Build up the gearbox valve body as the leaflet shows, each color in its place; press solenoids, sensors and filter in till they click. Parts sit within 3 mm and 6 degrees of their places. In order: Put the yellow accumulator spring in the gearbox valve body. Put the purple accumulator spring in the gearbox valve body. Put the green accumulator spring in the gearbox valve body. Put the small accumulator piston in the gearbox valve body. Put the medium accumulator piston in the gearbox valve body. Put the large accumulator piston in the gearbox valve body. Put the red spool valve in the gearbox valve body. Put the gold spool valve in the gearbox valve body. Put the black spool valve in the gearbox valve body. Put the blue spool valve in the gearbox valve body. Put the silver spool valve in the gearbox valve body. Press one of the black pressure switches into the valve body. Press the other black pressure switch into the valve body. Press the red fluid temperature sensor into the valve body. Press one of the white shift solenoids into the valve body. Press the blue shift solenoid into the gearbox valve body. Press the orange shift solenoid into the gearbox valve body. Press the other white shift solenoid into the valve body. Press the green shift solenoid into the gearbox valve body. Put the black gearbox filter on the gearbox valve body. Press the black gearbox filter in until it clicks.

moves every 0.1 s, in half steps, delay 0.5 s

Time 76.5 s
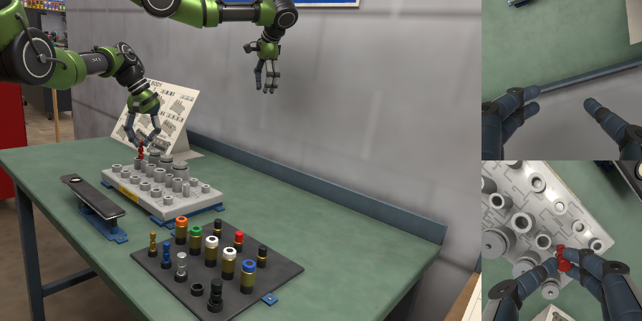C518 R430576500495600498401495488004t500488645i512510646m488510647e396514415 L520533536500600500462500592053t500536646i512466647m488466647e442477499

hold
hold
hold
R499500498
R499504496
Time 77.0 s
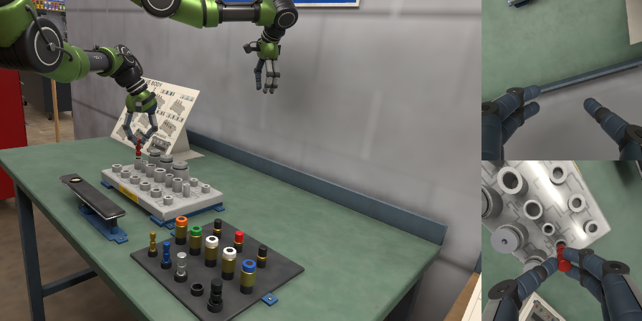C518 R427577510494600498403494475004t500488645i512510646m488510646e396510422 L520533536500600500462500592053t500536646i512466647m488466647e442477499

R500508496501500502500
R500510494
R500512496501500502500
R499512496
R499512498
R497512497
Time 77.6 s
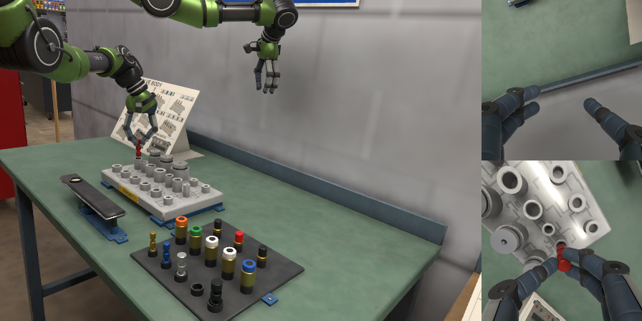C518 R427578509494600498403494475004t500488645i512510646m488510646e396510422 L520533536500600500462500592053t500536646i512466647m488466647e442477499

R499512496
R499512496
R499512498
R497514499
R497514497
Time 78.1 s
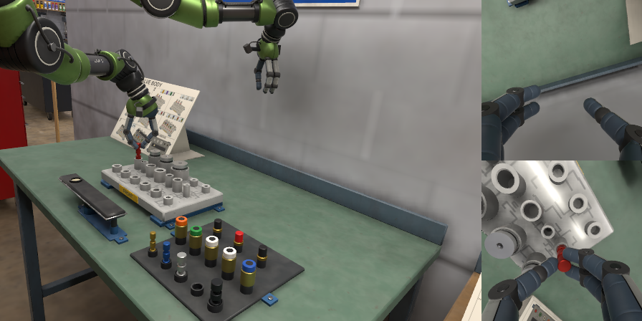C518 R427581509493600499403493475004t500488645i512510646m488510646e397510422 L520532536500600500462500592053t500536646i512466647m488466647e442477499

R497512497
R499512496
R499512498
R499512498
R499512498
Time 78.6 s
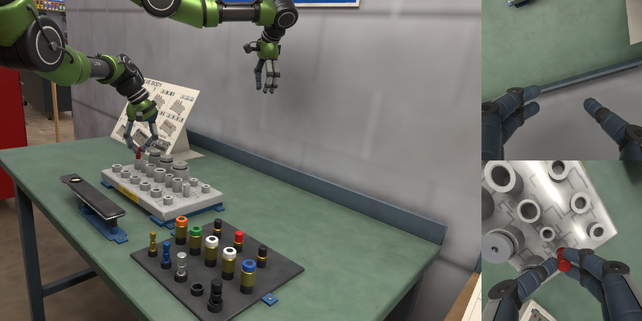C518 R427584509493600499403493476004t500488645i512510646m488510646e397509422 L520532536500600500462500592053t500536646i512466647m488466647e442477499

R499510498
hold
hold
hold
hold
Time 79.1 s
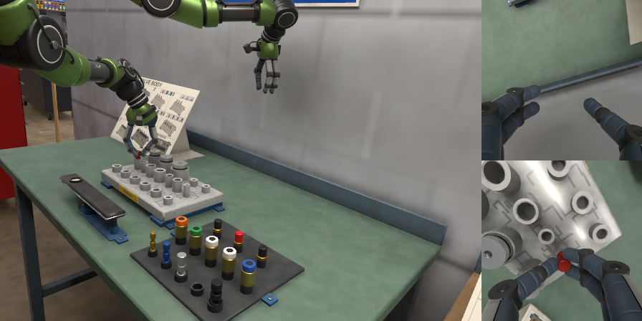C518 R427587509493600499403493476004t500488645i512510646m488510646e397509423 L520532536500600500462500592053t500536646i512466647m488466647e442477499

Rt500506498i500494498m500493498
Rt500502499i500498499m500498499
Rt500499500i500501500m500501500
Rt500498500i500502500m500502500
Rt500497500i500503500m500503500
Rt500496500i500504500m500504500
Rt500493500i500508500m500508500
